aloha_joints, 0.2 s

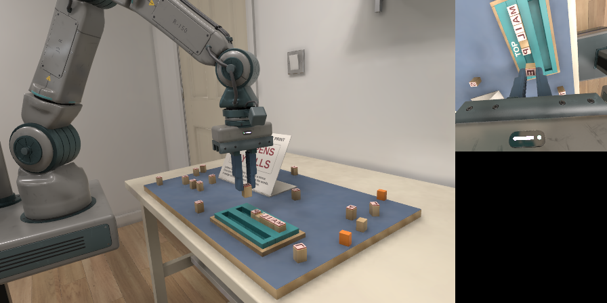R joints 36 23 -9 108 5 49 -130, 405 -319 102, 0 1 -100, -99 13 0, 16. Torso joints 421. Base. Camera 109 -812 299, 46 86 -22, 87 -48 -7
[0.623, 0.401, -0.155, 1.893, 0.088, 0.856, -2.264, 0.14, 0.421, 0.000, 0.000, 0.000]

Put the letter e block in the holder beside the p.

[0.663, 0.415, -0.109, 1.893, 0.069, 0.831, -2.442, 0.00, 0.421, 0.000, 0.000, 0.000]
